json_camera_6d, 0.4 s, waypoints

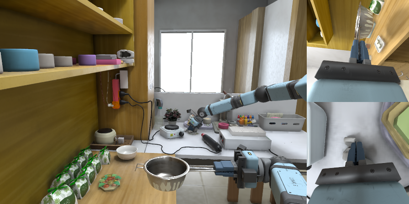R 275 204 1597, -41 76 51, 65 -15 74, 2. L 192 197 640, -100 1 10, 3 98 20, 4. Camera 535, 0 -98 -20
{"right": {"position": [0.275, 0.204, 1.597], "rotation": [-0.639, -0.637, 0.432, 0.651, -0.149, 0.744], "gripper": 0.002}, "left": {"position": [0.192, 0.197, 0.640], "rotation": [0.091, -0.197, 0.976, 0.027, 0.980, 0.195], "gripper": 0.004}}

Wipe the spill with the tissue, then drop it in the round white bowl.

{"right": {"position": [0.310, 0.209, 1.583], "rotation": [-0.636, -0.640, 0.430, 0.653, -0.150, 0.742], "gripper": 0.000}, "left": {"position": [0.192, 0.197, 0.639], "rotation": [0.091, -0.196, 0.976, 0.021, 0.981, 0.195], "gripper": 0.000}}
